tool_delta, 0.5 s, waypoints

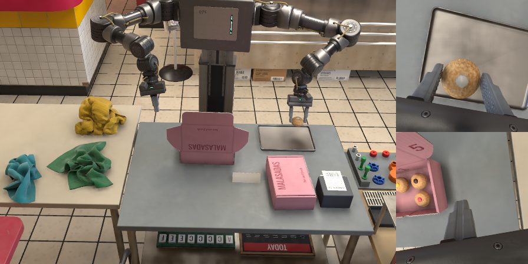R -184 1100 1559, 16 94 -31, -99 16 -1, 0. L 483 1216 1633, -2 93 -36, -100 -1 4, 57. Camera 2092, 0 62 78, 100 0 0

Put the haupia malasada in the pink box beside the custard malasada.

R500501501499501500501 L583596494500500500498
